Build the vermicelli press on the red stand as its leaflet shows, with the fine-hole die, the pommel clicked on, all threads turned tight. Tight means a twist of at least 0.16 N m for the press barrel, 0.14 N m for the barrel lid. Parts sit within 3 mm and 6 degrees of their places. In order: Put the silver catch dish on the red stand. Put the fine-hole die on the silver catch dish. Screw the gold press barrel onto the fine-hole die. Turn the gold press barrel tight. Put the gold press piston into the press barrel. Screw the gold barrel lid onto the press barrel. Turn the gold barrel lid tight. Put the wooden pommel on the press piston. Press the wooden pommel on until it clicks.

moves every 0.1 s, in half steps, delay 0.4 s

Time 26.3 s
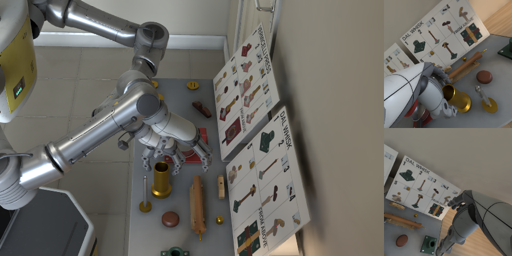C543 R506766506500600500599500484104t509490633i525612635m507613635r489613631e414742462 L493828552500600500400500499059t512487634i525412635m507411635r489456571e479776641

hold
Lt501497500i500503500m500503500
Lt501495500i500505500m500505500
Li500505500
Lt501496500i500505500m500504500
Lt501496500i500505500m500504500
Li500505500m500504500
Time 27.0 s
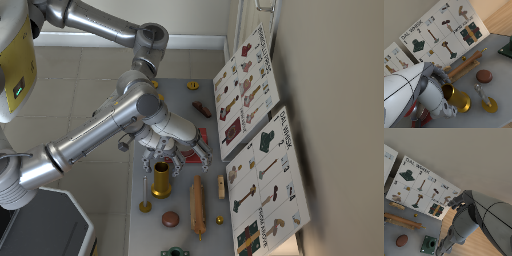C543 R506766506500600500599500484104t509490633i525612635m507613635r489613631e414742462 L493828552500600500400500499054t513485634i525414635m507414635r489456571e479776641

Lt501497500i500505500m500504500
Lt500501500i500505500m500504500
Li500502500m500504500
Lt500500501m500499500
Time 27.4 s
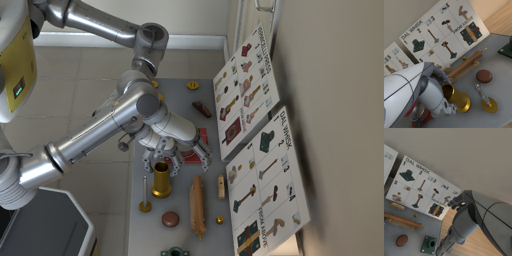C543 R506765506500600500599500484104t509490633i525612635m507613635r489613631e414742462 L493828552500600500400500499045t513480634i525419635m507418635r489456571e479776641

Lt501490499i499505499m500503499r500500499
Lt502479496i499509498m500508498r500500497
Lt502473493i499513497m500512497
Lt502475494i499513497r500500497
L498488501t502474493i498515496m500513496r500500497
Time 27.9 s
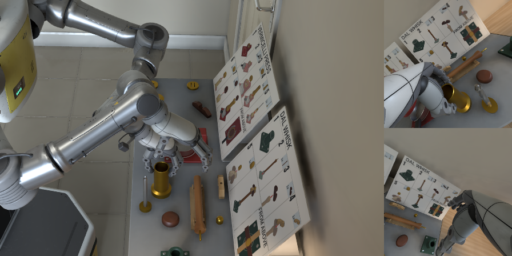C543 R506766506500600500599500484104t509490633i525612635m507613635r489613631e414742462 L493828552500600500400500499043t513481634i526423636m507421635r489456571e479776641

L498474501t502474493r500500497e503482498
L498460501t502474493r500500497e506472501
L497454502t502474493r500499497
L497460502t502474493r500499497
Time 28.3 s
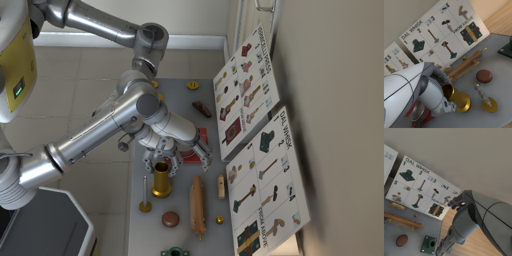C543 R506765506500600500599500484104t509490633i525612635m507613635r489613631e414742462 L493828552500600500400500499038t514478634i526423635m507423635r489456568e479776641

Lt502474493r500499497
Lt502474493
Lt502474493r500499498
Lt502474493
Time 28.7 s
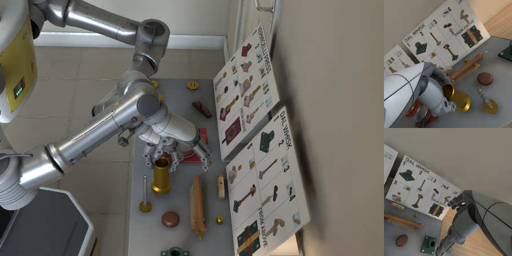C543 R506766505500600500599500484104t509490633i525612635m507613635r489613631e414742462 L493821552500600500400500499038t514478634i526424635m507423635r489456564e480771641

L498490507500496500500t502474493r500498499
L501484514500492500500t502474493e503484500
L507470525500482500500t502474493e507460505
L512454541500470500500t502474493e509436508
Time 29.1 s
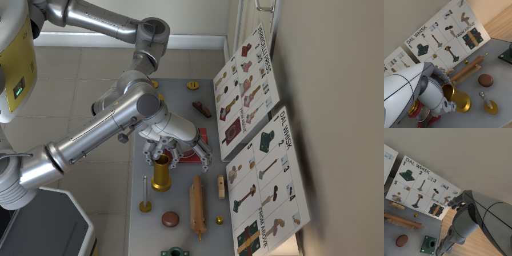C543 R506766505500600500599500484104t509490633i525612635m507613635r489613631e414742462 L493820552500600500400500499038t514478634i526424635m507423635r489455561e480771640

L516438556500458500500t502474493e510406513
L519428566500450500500t502474493e505386516
L522420574500444500500t502474493e499376521
L522418577500442500500t502474493e489370519
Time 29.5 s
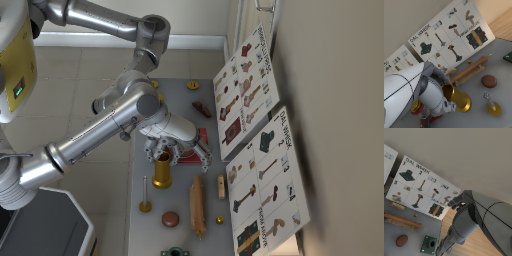C543 R506766505500600500599500484104t509490633i525612635m507613635r489613631e414742462 L494817555500600500401500489038t514478634i526424635m507423635r489453560e481764642

L523424581501440502500t501474493e482376519
L525436584503440500500t501474493e476388519
L527462586503440500500t501474493e474406515
L527490586501442502500t501474493e477428513
